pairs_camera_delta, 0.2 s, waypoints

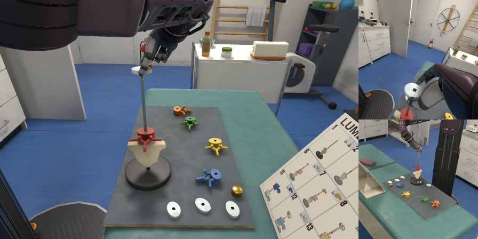R -85 -123 528, -48 76 43, -8 -53 85, 19, tips 13 16 105, 13 59 105, 6 38 54, -8 36 48, -18 35 44. Base. Camera 525, 2 -85 -53

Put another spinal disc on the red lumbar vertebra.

position x=-1 y=+14 z=+9 rotation rx=+0.0 ry=-0.2 rz=-0.1 grip=-15 thumb thumb_x=+0 thumb_y=+6 thumb_z=-1 index index_x=+1 index_y=-7 index_z=-1 middle middle_x=+0 middle_y=+0 middle_z=+0 ring ring_x=+0 ring_y=+0 ring_z=+0 little little_x=+0 little_y=+0 little_z=+0 | base forward=+0 left=+0 turn_left=+0.0
